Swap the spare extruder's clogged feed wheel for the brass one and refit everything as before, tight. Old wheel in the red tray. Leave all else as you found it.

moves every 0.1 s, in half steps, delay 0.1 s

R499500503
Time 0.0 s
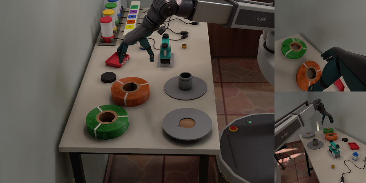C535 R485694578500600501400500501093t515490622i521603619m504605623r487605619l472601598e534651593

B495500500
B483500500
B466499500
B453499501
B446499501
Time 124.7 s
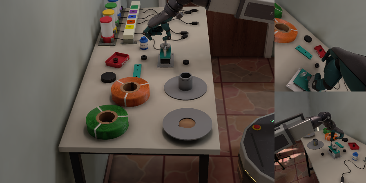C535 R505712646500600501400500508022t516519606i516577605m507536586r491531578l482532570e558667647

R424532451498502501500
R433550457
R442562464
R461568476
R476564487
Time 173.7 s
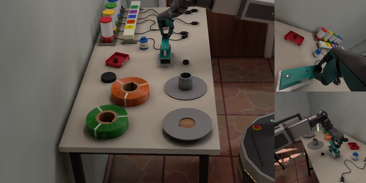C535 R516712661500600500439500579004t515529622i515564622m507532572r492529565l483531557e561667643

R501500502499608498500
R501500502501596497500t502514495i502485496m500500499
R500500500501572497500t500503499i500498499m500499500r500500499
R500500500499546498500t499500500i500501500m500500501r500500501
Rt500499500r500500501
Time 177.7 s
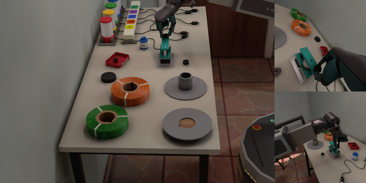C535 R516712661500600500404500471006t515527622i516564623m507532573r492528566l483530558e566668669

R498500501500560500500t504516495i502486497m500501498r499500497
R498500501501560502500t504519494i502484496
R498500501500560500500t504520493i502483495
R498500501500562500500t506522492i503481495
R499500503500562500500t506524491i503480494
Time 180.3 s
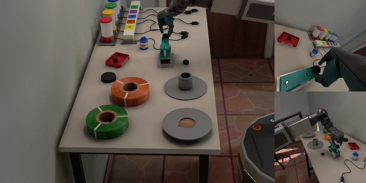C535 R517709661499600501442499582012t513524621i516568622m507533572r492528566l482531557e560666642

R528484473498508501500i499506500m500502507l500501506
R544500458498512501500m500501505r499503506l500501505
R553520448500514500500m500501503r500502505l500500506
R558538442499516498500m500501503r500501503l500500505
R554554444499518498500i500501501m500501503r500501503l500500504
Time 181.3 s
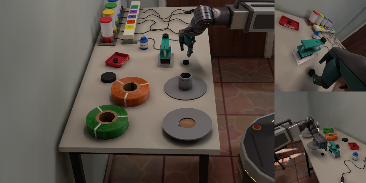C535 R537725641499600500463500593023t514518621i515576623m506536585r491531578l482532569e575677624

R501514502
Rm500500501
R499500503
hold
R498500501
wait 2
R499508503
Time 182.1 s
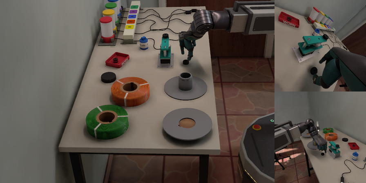C535 R537728641500600500464500593023t514518621i515576623m506536587r491531578l482532570e575681623

R500518504
R500528504
R499534503
R498530501
R498518501t500501501i500490500
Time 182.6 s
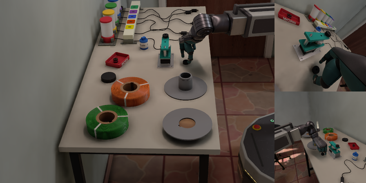C535 R537733642500600500464500593023t514518621i515576623m506536587r491531578l482532570e575685624

R499508503t500504501i500487499
R499504503t501508500
Rt501510500i501494499
Rt500511500
Rt500502499i501496499m500500499
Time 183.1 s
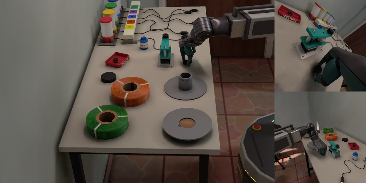C535 R537736642500600500464500593010t515525622i516564622m506536587r491531578l482532570e575687624

Rt501506497i502488498m500499496r500499496l501499497
Rt501512495i502482496m501498496l502499496
Rt501514495i502485496m501498496r500499496
Rt502519495i503483495m500498496r500499496l502500496
Ri503484495m500498496r500499496l501500496
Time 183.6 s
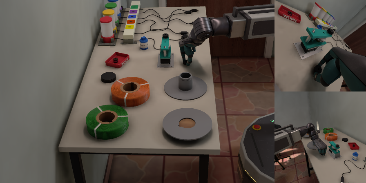C535 R537736642500600500463500593007t515525622i516561622m507534583r492530575l483531566e575687624

Rm500499496r500499496l501499496
R498492501m500499496r500499496l501499496
R498484501m500499496r500499496l501500496
R499478503500488500500t502517495m500499496r500499496
R499474503500476500500m500499496r500499496
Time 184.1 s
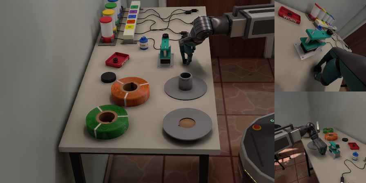C535 R537734641500600500463500593005t515527622i517562622m507532576r492529569l484530559e575686624

R498474501500468500500m500500497r500500496l500500499
R496478501500466500500
R494478502500464500500m500501498
R494478502500464500500
R494480500500470500500
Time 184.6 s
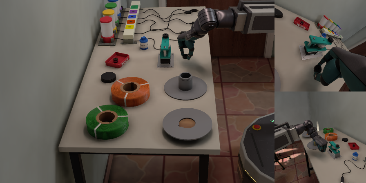C535 R537728641500600500440500580005t516527622i517561622m507532572r492528565l483531557e580681628

R492480501498476501500m500500499r500500497
R490480502498478501500
R490480502500478500500
R489480500500478500500
R489480500500478500500
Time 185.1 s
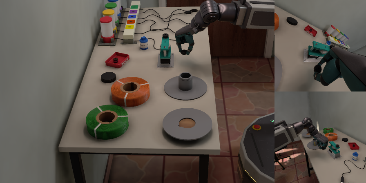C535 R535722641500600500422500563005t516527622i517561622m507532570r492528564l483531557e582677632

R487480500500474500500
R487482500500470500500
R489486500498470501500
R492490501498472501500
R492492501500474500500t503518494
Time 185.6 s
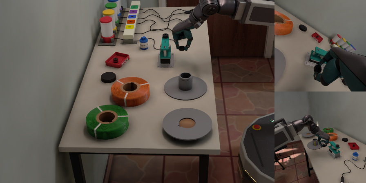C535 R532717641500600500409501542005t516527622i517561622m507532570r492528564l483531557e583673636

R492492501500472500500
R492490501500470500500
R492490501500468500500
R491492499498468501500
R490492502498468501500
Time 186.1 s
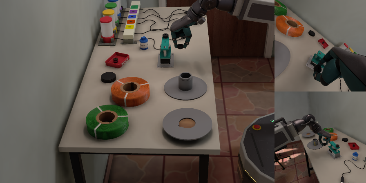C535 R530715640501600500401501517005t517527622i517561622m507532570r492528564l483531557e582671642

R488488502500466500500
R485486499500466500500
R483486500500464500500
R483486500500464500500
R481486501498464501500
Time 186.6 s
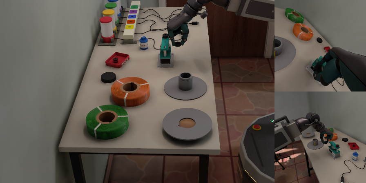C535 R527712640500600500401500486005t517527622i517561622m507532570r492528564l483531557e578668648

R480486499498464501500
R480486499500464500500
R480488499500464500500
R480488499500464500500
R478490499500464500500
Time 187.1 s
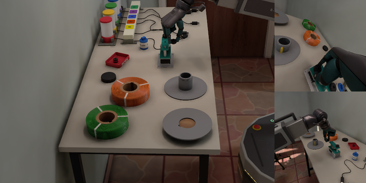C535 R522708639500600500411500454005t517527622i517561622m507532570r492528564l483531557e569665654

R478490499499464498500
R478492499499464498500
R478494498500464500500
R478496498500464500500
R480502499498468501500
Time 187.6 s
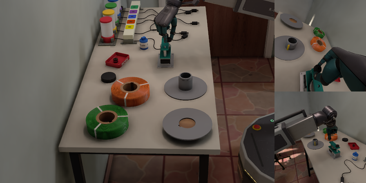C535 R517706639500600501431501428005t517527622i517561622m507532570r492528564l483531557e557662659

R485508499497472499500
R492514501499482498500
R496516501500490500500
hold
R500504500
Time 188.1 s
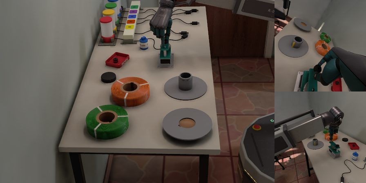C535 R514708638500600500448500415005t517527622i517561622m507532570r492528564l483531557e549663662

hold
hold
R499500503
R498504505
R496508508
R498508505
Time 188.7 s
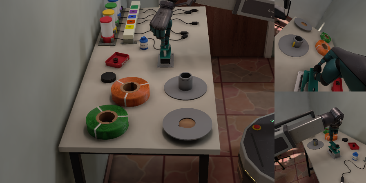C535 R514709639500600500448500414005t517527622i517561622m507532570r492528564l483531557e549664662

R499506503
R498504501
R498504501
R498504501
R498504501
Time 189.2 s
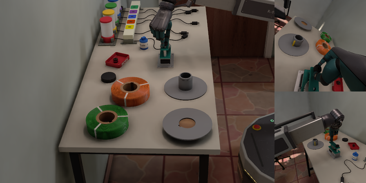C535 R514711639500600500448500415005t517527622i517561622m507532570r492528564l483531557e549666662

R498504501
R498504501
R498504501
R498504501
R498504501
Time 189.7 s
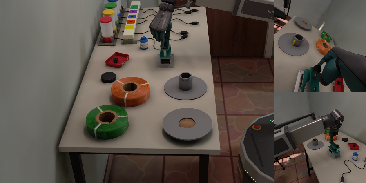C535 R513712639500600500448500414005t517527622i517561622m507532570r492528564l483531557e549667662

R498500501
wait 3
Rt500518494
hold
hold
R499500503500508500500t501524491i503478492
R499500503500522500500t501525491i503476492
R501500502500540500500
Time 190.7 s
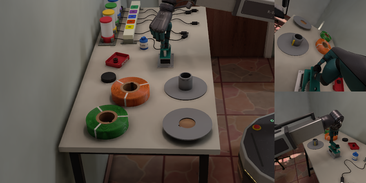C535 R513712639500600500445500417005t517527622i520561622m507532570r492528564l483531557e549667662

R501500502500556500500i500475491
R499500503500566500500t502523491i502478492
R499500503500570500500t502520493i502482494
R500500504500570500500t502517494i502486496
R500500504500570500500t502515495i502488497
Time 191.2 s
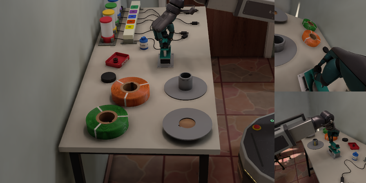C535 R513712639501600500410501457006t516526622i516560622m507532570r492528564l483531557e560667655

R500500504501568502500t502514496i502489497
R501500504501568502500t502516496i502488497
R501500502500568500500t502520493i502484495
R501500502500570500500t502522492i502482494
R501500502500570500500i503481494
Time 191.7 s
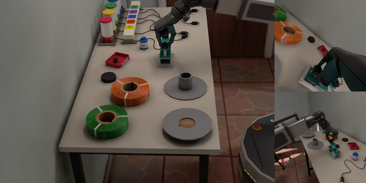C535 R514712640500600499402500518006t516526622i516561622m507532570r492528564l483531557e566668642

R499500503502570499500t503524491i504478492
R499500503501568497500t503525491i504477492
R499500503499568498500
R501500502499570498500t505526490
R501500502500570500500i501477491
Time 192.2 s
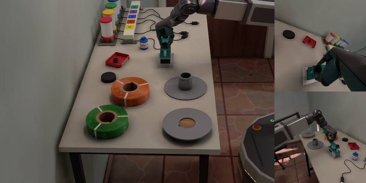C535 R514712640500600499431500572005t513527622i519561622m507532570r492528564l483531557e561667629

R501500502501570497500
R500500500499570498500t508524492
R498500501499570498500t505512497i497488496r500500499
R498500501499568498500t504505500i495502500m500503512r499502510l499501510
R498500501499560498500t502503500i499501500m500501507r500500503l500500504
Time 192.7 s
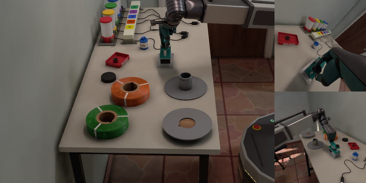C535 R515712640499600500487500599005t512526622i521561622m507532571r492528565l483531557e548667620

R500500500499548496500t500501500i503498500m500500497r500500497l500500498
R498500501499520496500i504498500r500499495
R496500500499486498500t500500499l501500498
R496500500499448498500t501499499i501500500r500500498l501500499
R497500499499414498500t502498499i500502500m500500502r500501500l500500501
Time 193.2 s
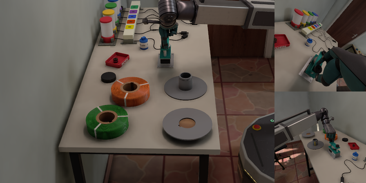C535 R514712640499600500503500600007t510525622i523562623m507533571r492528566l483530557e541666618

R497500499500394500500t502494500i499507500m500500504r500500502l500500502
R498500501500386500500t502495500i497511500m500502508r500500503l500500505
R498500501500386500500t502497500i495510500m500502509r500500503l500501509
R499500503499386503500i495505500m500503508r499502506
R501500502499386503500t501500501i495501500m500502507r499502506l500501504
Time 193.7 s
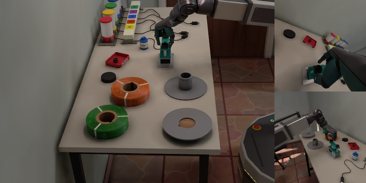C535 R514712639501600500420501560019t514520621i519574623m507534580r492529570l482531564e560667628

R501500502498386501500t501501501i496503500m499501506r499502506l500502506
R498500501498386501500t501505501i498499500r500501505
R498500501498386501500t501508500i499495500r500501503l500501504
R498500501498386501500t501510500i500491500
R499500503498386501500t500505500i500492500
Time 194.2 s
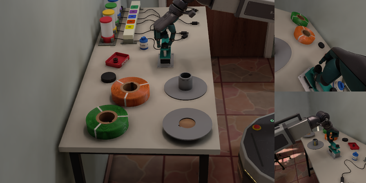C535 R514712639501600501407501462013t515526622i515572623m506536587r492531578l482532570e564667650

R499498503496404500500t500499499i501493499
R496498501497432499500t499504498r500500499
R496500501497472499500t500513496i502488498m501499497r500499496l501500498
R499500503497510499500t501523492i503480495m501498496l502499496
R499500503497550499500t501526490i503478493m501498496r500499496
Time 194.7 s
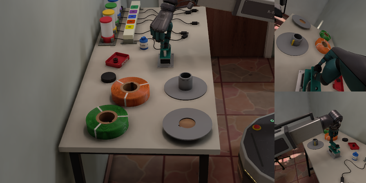C535 R514712639500600501443500418007t517528622i516564623m506535585r492531577l482532569e551667661

R498500501499586498500t501522492i503480494m500498496r500499496l502499496
R498500501500606500500t500515496i502488498m500498496r500499496l501499496
R499500503500612500500t501517495i502486497m500499496r500499496l501499496
R499500503500614500500t503520493i502483495m500499496r500499496l501499496
R497500503500614500500t504522492i502481495m500499496r500499496l501500496
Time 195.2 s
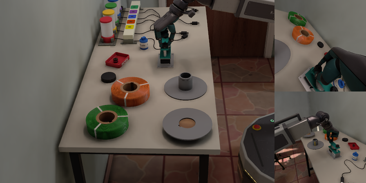C535 R514712639501600499401501486004t514529622i516564622m507533579r492530571l483530562e564667650

R497500503503614501500t505524490i503478493m500499496r500499496
R499500503502614499500t505526490i504478493m500499496r500499496
R499500503502614499500t505525490m500500497r500500496l500501498
R499500503502614499500t505525490m500500497r500500496
R499500503501614497500t506524491i502480494
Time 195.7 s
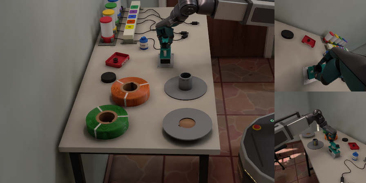C535 R514712639500600499437501577004t514529622i517563622m507532573r492528566l483531558e561667628

R498500501501614497500m500501498
R498498501501596497500t503512497i500490498m500500499r500500499
R499498503501568497500t500499500i501500500m500500501r500500501
R499500503499530498500
R498500501499490496500i501500500
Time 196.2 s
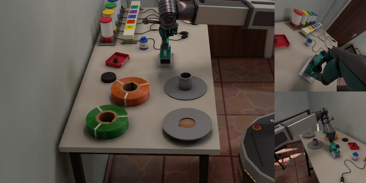C535 R514712640498600500512500599006t512527622i517564623m507532572r492528566l483531557e540666617

R498500501499448496500t501500500i500501500
R498500501499414498500t501499500i500501500
R499500503500394500500t501494500i500505500m500500502r500500501l500500502
R499500503501386502500t501492499i499509500m500502508r499501505
R498500501501386502500t501494499m500502509r499501506l499500508
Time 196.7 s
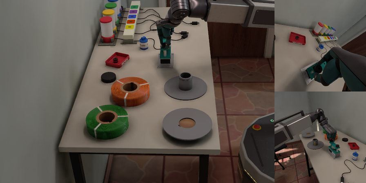C535 R514712639501600499450501587012t514523622i517568623m507532574r492528567l483531558e552666621

R498500501500386500500t501498500i498504500m499503509l499500505
R498500501498386501500t500501500m499503507r500501503l500500505
R499500503498386501500i499500500m500502505r500502506l500502508
R499500503498388501500t500505500i499497500
R499500503498388501500t500508500i500493500
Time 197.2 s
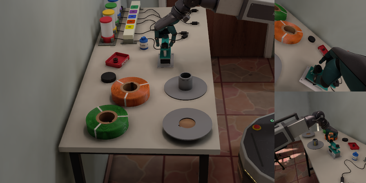C535 R514712639501600501400501502020t515521622i515575623m506536586r491531576l482532568e566667641

R499500503498386501500t500510500i500492499
R500500500498386501500t500504500i501492499
R498500501496404500500t500497500
R496500501497432499500i500499500
R499500503497460499500t499502499i500504500
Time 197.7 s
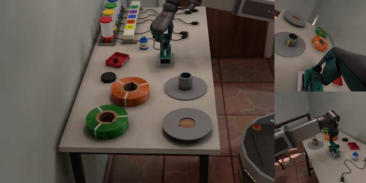C535 R514712639500600501438500421010t516526622i516565622m507536586r491532579l482533570e554667660

Rt500513497i501495499m500500498r500499497l500499499
Rt501521493i502485496m500498496r500499496l501499496
R498500501499500498500t502524491i503479494m500498496r500499496
Rm500498496r500499496l502499496
R498498501500510500500t502522492m500498496r500499496l502500496
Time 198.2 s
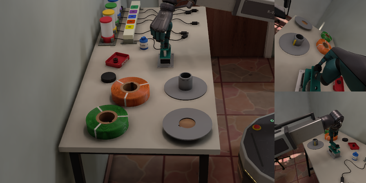C535 R514712639500600500448500415005t515529621i516564622m507534583r492531575l483531567e550667662

R498498501500526500500m500499496r500499496l501500496
R498500501500556500500m500499496r500499496l501499496
R499500503500588500500t504522491m500499496r500499496l500499496
R499500503500606500500m500499496r500499496
R498500501500612500500m500499496r500499496l500500498
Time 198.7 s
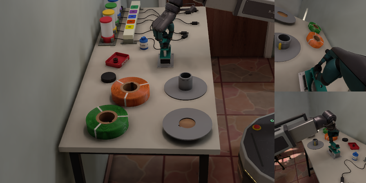C535 R514712639501600500414501449004t514529621i516564622m507532577r492529570l484530560e558667657

R498500501500612500500m500499496r500499496l500501498
R498500501501612502500
R498500501503614501500t506522492m500500497r500500497
R498500501502616499500
R496500501502614499500
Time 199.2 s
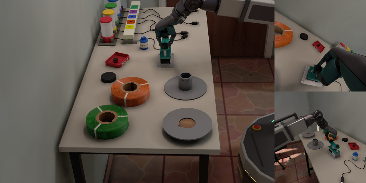C535 R514712639500600499411501546004t513529621i516564622m507532571r492528566l483531557e566667636

R498500501502614499500
R499500503501614497500i502482495m500501499r500501498
R499500503501616497500i502483495r500500498
R498498501501596497500t503511497i501492498r500500499
R496498501501568497500t499500500i501500500m500499501r500500501
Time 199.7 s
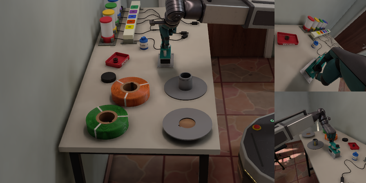C535 R515712639499600500492500600004t514529621i516564622m507532570r492528565l483531557e547666619

R497500503499528498500t500499500i501500500m500499501
R499500503499490498500t501499500
R499500503499448498500i500501500
R498500501499412498500t502499500
R498500501501392497500t501496499i500504500
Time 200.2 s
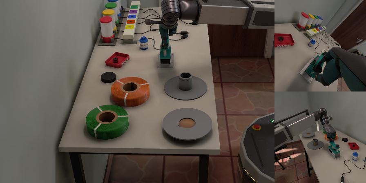C535 R514712639499600499488501599008t513526622i516567622m507532571r492528566l483531557e543666618

R499500503502388499500t500496499
R499500503501386502500t500496500i500503500m500501503r500500502l500500502
R501500502498386501500t501497500i499503500m500502509r500500505l500499505
R501500502498386501500t501498501i499503501m499503512r499502509l499500509
R498500501498386501500t501500501i499504501m499503511l499502512
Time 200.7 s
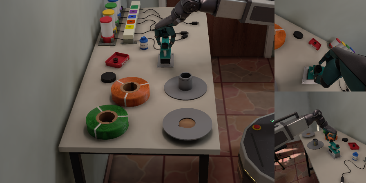C535 R514712639501600500409501542016t514521621i516572623m507533577r492528570l483531560e563667632

R498500501499386503500t501505501i500499500m499503508r499503506
R499500503498386501500t501508500i500494499m500502504
R499500503498386501500t500506500i500491499
R499500503497386499500t500505500i500496500
R499500503497404499500t500499500i500496500
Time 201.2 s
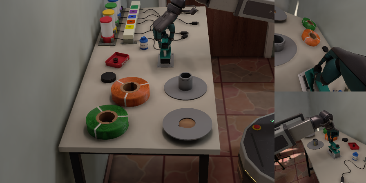C535 R514712639500600501417501445009t515527622i515567622m506536586r491532578l482533570e561667654

R496500501497432499500i500499500
R498500501497472499500
R498500501497510499500t500511497i501492499m500499499r500499498l501500499
R499500503497550499500t501521494i503483496m500498496r500499496l501499496
R499500503500586500500t502526491i504476493l502499496
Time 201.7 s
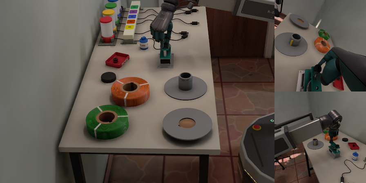C535 R514712639500600500437501422007t516528622i516565623m506536586r491532578l482532569e552667661

R500500500500606500500m500498496r500499496l502499496
R500500500500614500500t504525490i503476492m500498496r500499496l502500496
R498500501500614500500m500499496r500499496l501499496
R499500503501614502500t507525490m500499496r500499496l501499496
R499500503503614501500m501499496r500499496l500499496
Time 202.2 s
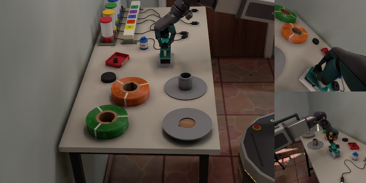C535 R514712639501600499400501507004t513529622i516563622m506533579r491530572l484531562e565667645

R498500501502614499500i504477493m501499496r500499496
R498500501502614499500m500499496r500499496l500500498
R498500501502614499500t506524490i504478493m500499496
R498500501502614499500t503512497i500489498m500500499r500500499
R496500501501614497500t501500500i498499500m500501503r500501502l500500501
